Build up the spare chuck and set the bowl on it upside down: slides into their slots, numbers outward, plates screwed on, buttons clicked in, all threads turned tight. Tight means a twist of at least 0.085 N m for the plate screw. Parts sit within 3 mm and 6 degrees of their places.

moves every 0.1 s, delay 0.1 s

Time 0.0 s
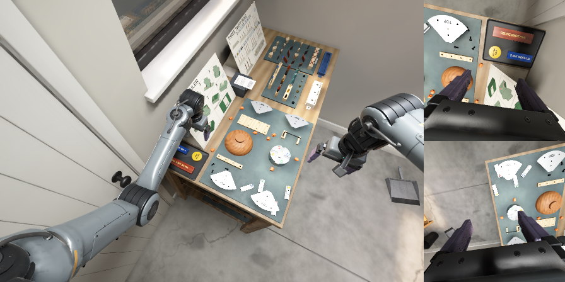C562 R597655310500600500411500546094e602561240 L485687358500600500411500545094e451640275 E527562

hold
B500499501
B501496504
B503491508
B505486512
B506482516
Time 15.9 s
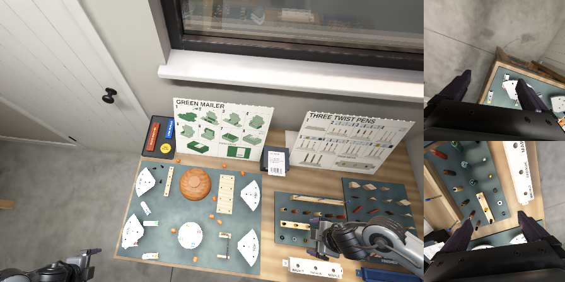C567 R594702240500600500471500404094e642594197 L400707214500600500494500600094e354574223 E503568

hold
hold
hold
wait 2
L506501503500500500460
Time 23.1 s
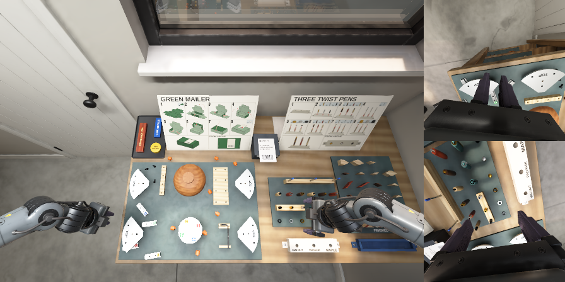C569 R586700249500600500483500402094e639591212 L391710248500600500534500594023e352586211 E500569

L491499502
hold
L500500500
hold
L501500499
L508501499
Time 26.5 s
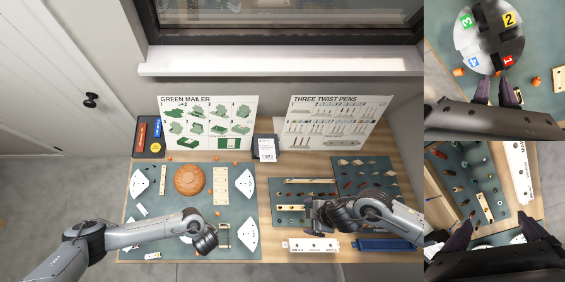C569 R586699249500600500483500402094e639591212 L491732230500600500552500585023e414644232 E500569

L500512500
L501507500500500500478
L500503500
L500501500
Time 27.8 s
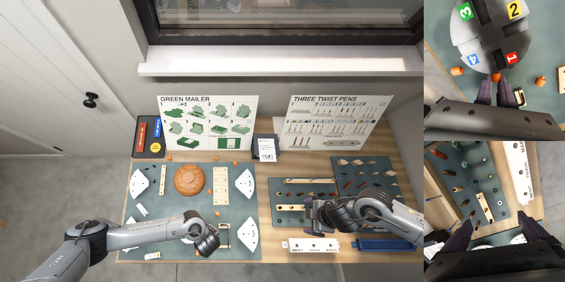C569 R586699249500600500483500402094e639591212 L492730229500600500552500585016e415645230 E500569

L506474505500494500500e509506486
L517486516500485500500
L528499526500475501500
L536508533500468501500
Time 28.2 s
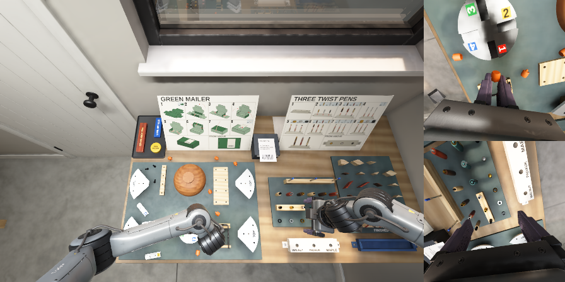C569 R586700249500600500483500402094e639591212 L499724236500600500531500595016e423648226 E500569

L541512537500464500500
L537512536501467499500
L530511529501473499500
L518517518501483500500
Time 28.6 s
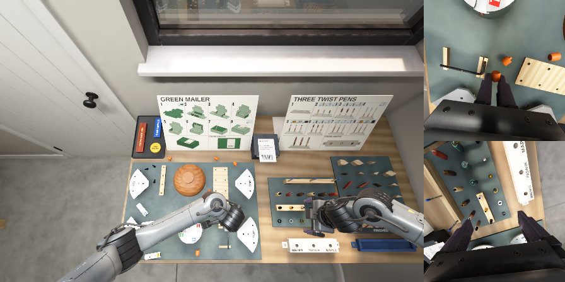C569 R586700249500600500483500402094e639591212 L515729250500600500483500599016e439648228 E500569

L508522508501492500500
L501518503
L500510501
hold
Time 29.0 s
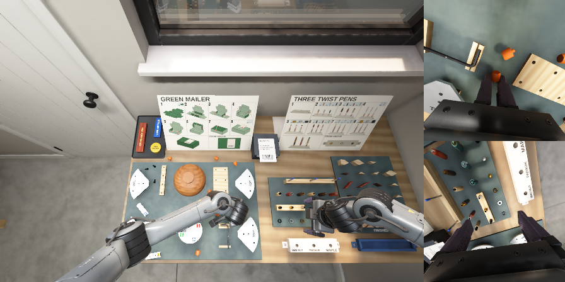C569 R586700249500600500483500402094e639591212 L517736252499600500477500597016e442647231 E500569

hold
L500501501500500500510
L500501501500500500508
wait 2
L500501501
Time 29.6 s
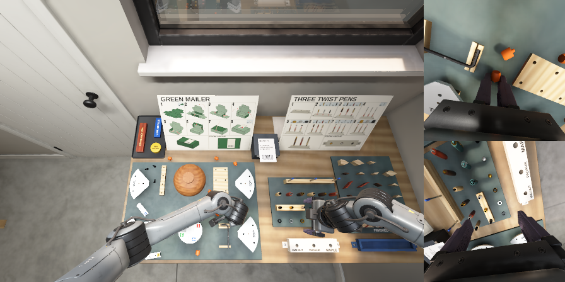C569 R586700249500600500483500402094e639591212 L517737252500600500477500597023e442647231 E500569

hold
L500500501
L500493501
L499485500
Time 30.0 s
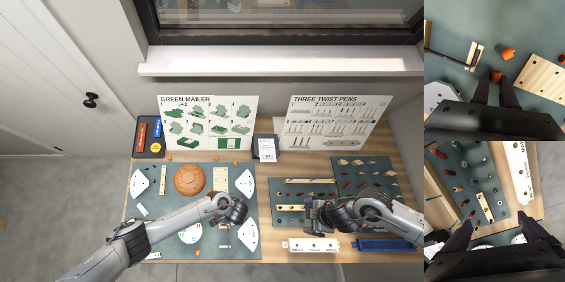C569 R586700249500600500483500402094e639591212 L517736252500600500477500597024e441647231 E500569

L491475496500501500500
L480469494500503500500
L461475491500506500500e471507476
L446484488500509500500e460504475
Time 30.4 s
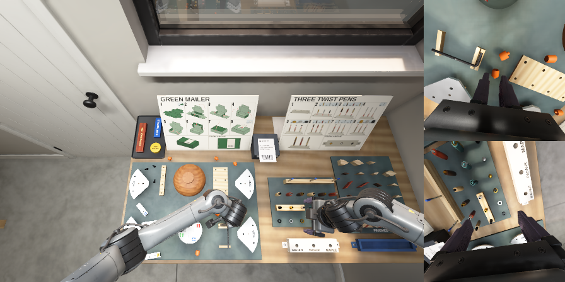C569 R586699249500600500483500402094e639591212 L511725250500600500480500598024e433650223 E500569

L437493486500510501500e450500478
L436498485500510501500e443493485
L435501485500510501500
L436501484499510500500
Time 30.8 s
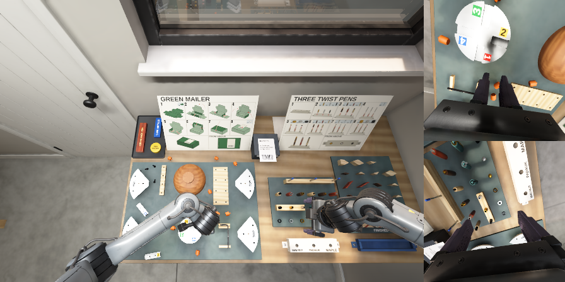C569 R586699249500600500483500402094e639591212 L484722244500600501494499600024e408647216 E500569

L439501484499510500500
L445501486500509500500
L458507490500507500500
L472513494500505500500
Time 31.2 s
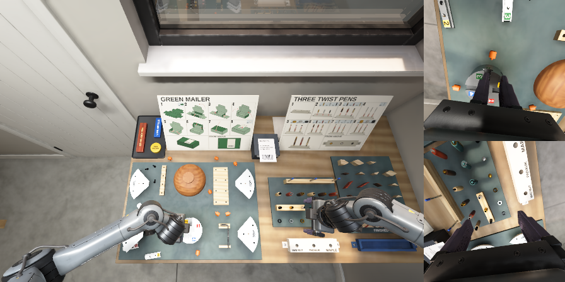C569 R586700249500600500483500402094e639591212 L459723238500600500508500600024e384635214 E500569

L487516497
L495516499
L500510500
hold
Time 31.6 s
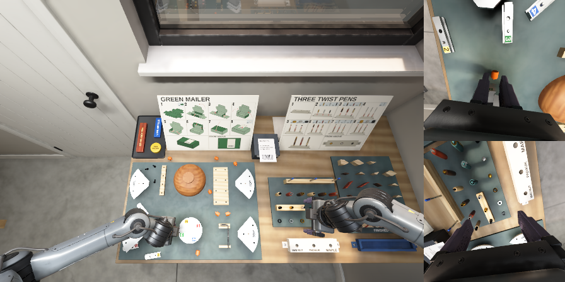C569 R586700249500600500483500402094e639591212 L453729237500600500511500599024e382633215 E500569

L500500501
hold
L500500500
hold
L500503500
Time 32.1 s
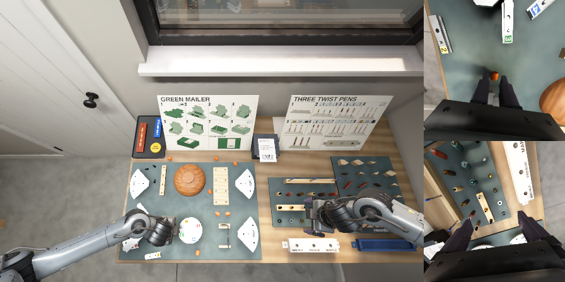C569 R586700249500600500483500402094e639591212 L454729237500600500511500599024e382633215 E500569

L501507500
L501511500
L501514499
L500514500
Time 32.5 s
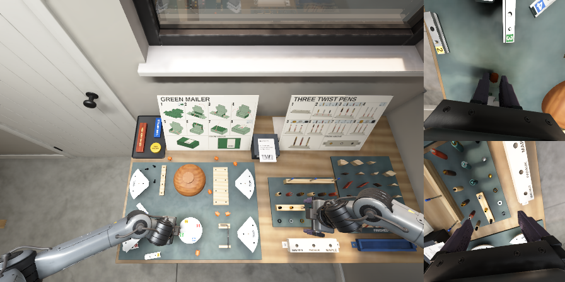C569 R586700249500600500483500402094e639591212 L454734237500600500511500599024e383633215 E500569

L500510500
L500505500
L500502500
hold
L500501500500500500476
hold
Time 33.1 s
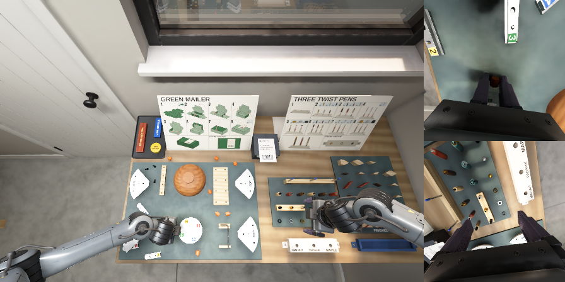C569 R586700249500600500483500402094e639591212 L454737237500600500511500599024e384634215 E500569

hold
hold
hold
L500501501
L498498500
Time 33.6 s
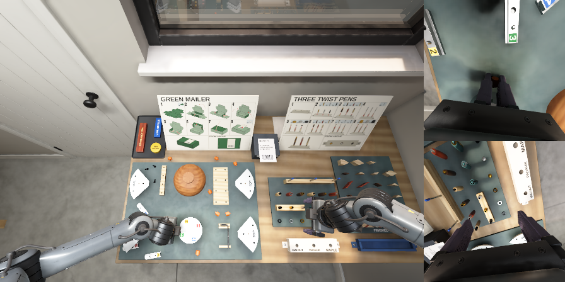C569 R586700249500600500483500402094e639591212 L454737237500600500512500599016e384634215 E500569

L496491499
L484489494
L467493485
L460499481
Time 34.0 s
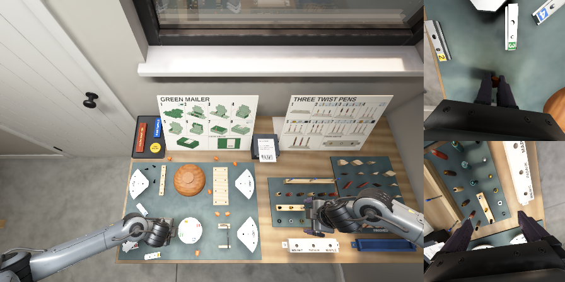C569 R586700249500600500483500402094e639591212 L446733233500600500511500599016e377629213 E500569

L466505485
L480508491
L492509496
L498507499
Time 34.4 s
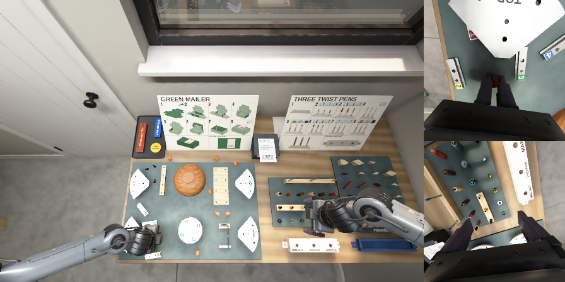C569 R586700249500600500483500402094e639591212 L436736229500600500511500599016e371623211 E500569

hold
hold
L500501500500500500510
L500501500500500500506
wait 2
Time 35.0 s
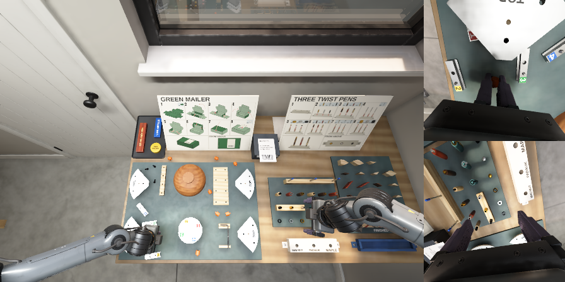C569 R586700249500600500483500402094e639591212 L436737229500600500511500599022e372624211 E500569

L500500499
L500493499
L501484500500501500500
L506474498500507500500
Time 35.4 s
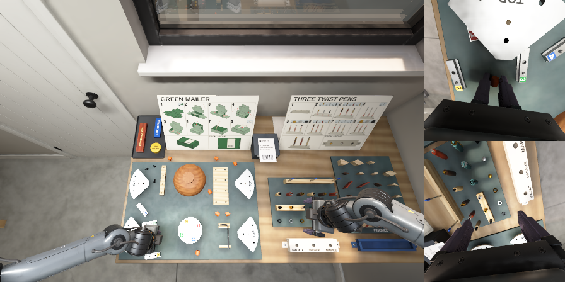C569 R586700249500600500483500402094e639591212 L437734229500600500512500599022e370622211 E500569

L515469495500515500500
L527475491500527500500
L538485487500538500500
L544493485500544500500e526524521
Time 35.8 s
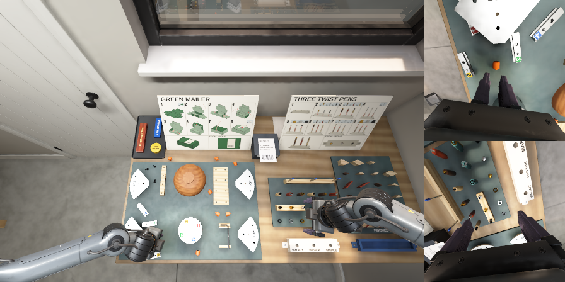C569 R586700249500600500483500402094e639591212 L445723226500600500542500591022e373624214 E500569

L544498484500545500500
L543499485500545500500
L544499484499545500500
L543499485500543500500
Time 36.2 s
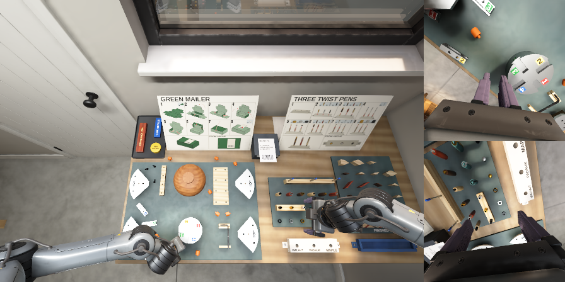C569 R586699249500600500483500402094e639591212 L465722219500600500590500543022e388635223 E500569

L539501486500540500500
L529507489500530501500
L519514493500520500500
L509517496499510500500
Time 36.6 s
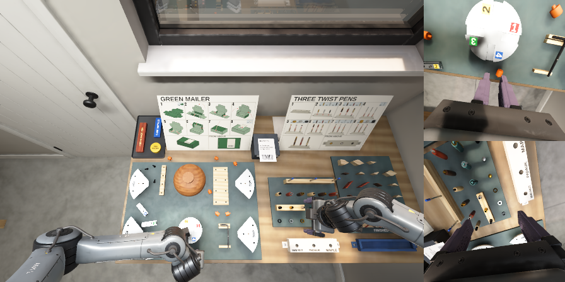C569 R586699249500600500483500402094e639591212 L480724214500600500600500492022e404641230 E500569

L502516500500503500500
L500510500
hold
hold
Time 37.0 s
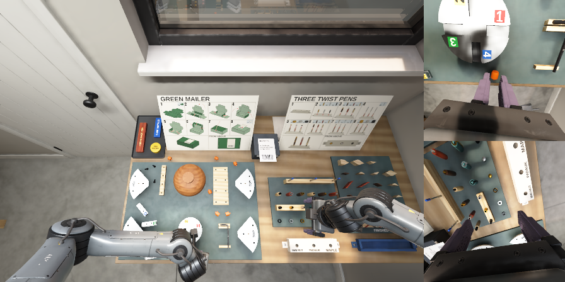C569 R586699249500600500483500402094e639591212 L481729213500600500599500486022e405641233 E500569

L500500500
L500501500
L501505500
L502509500
L501513500
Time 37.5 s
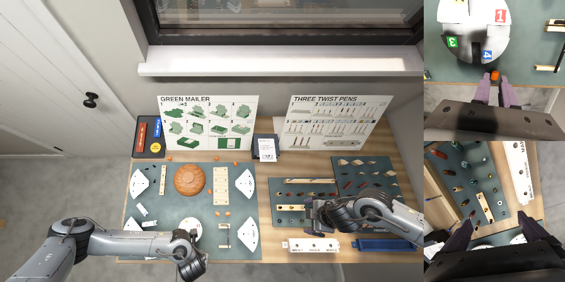C569 R586699249500600500483500402094e639591212 L481731213500600500599500486022e406641234 E500569

L500515500499500500500
L500512500
L500507500500500500478
hold
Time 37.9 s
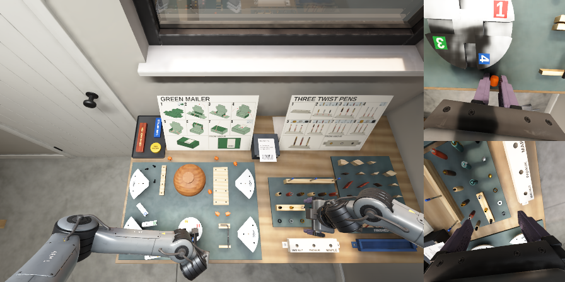C569 R586699249500600500483500402094e639591212 L482736213500600499599500486022e408641235 E500569

L500501500
hold
hold
hold
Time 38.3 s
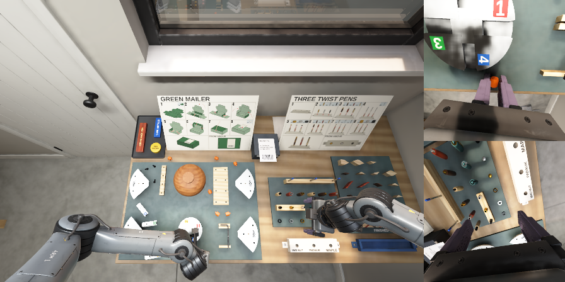C569 R586699249500600500483500402094e639591212 L482736213500600500599500486016e408641236 E500569

L499500500
L499493500
L498484501
L491474508
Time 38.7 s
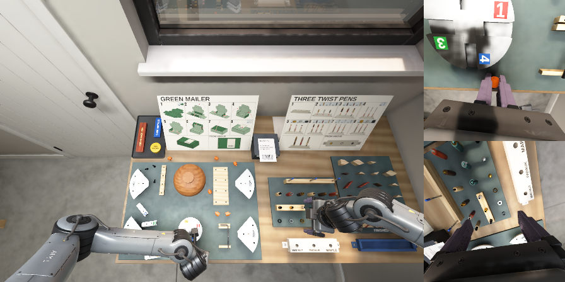C569 R586699249500600500483500402094e639591212 L481733213500600500599500486016e407641235 E500569

L481468518
L467474530
L456485540
L450493546
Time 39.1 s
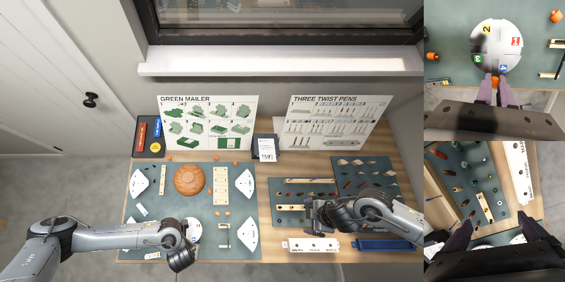C569 R586699249500600500483500402094e639591212 L468722226500600500599500486016e393634236 E500569

L450498546
L454500543
L458501540
L467510531
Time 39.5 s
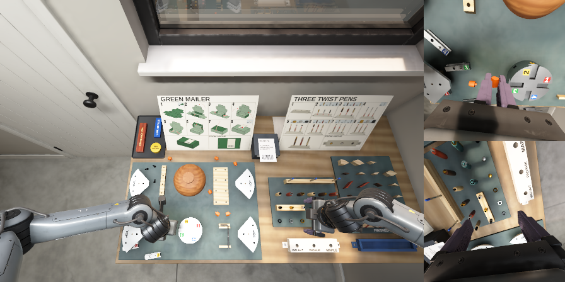C569 R586699249500600500483500402094e639591212 L448722245500600500599500486016e378620238 E500569

L477521520
L489529510
L496532504
L499524501
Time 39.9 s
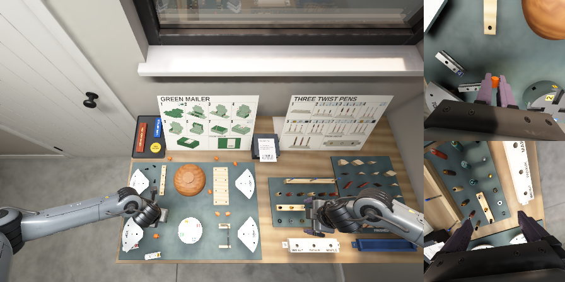C569 R586699249500600500483500402094e639591212 L441733250500600499599500486016e378621238 E500569

L500512500
L499504500
hold
hold
L500501500500500500510
